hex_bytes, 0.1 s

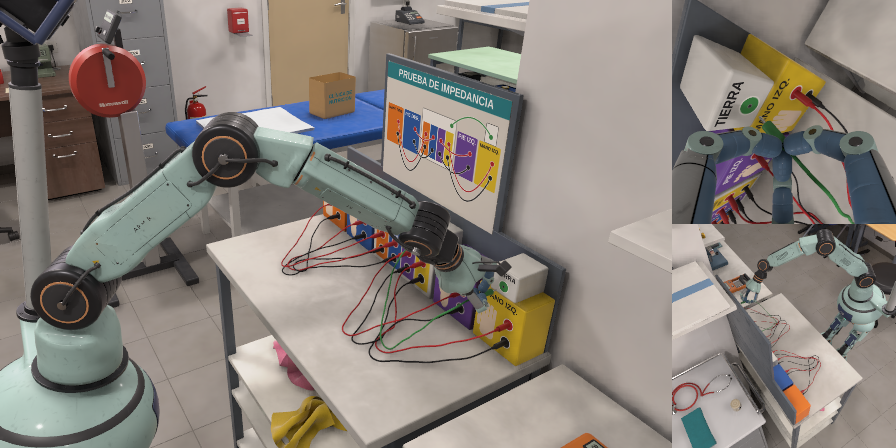R 292 655 948, 55 76 34, -65 65 -40, 4, tips 0 -11 131, 9 4 133, -9 3 134. Camera 1677, 0 47 88, 100 -1 0

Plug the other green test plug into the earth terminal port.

8067E3817800800800FFF8008008007F37FE7FA800800800
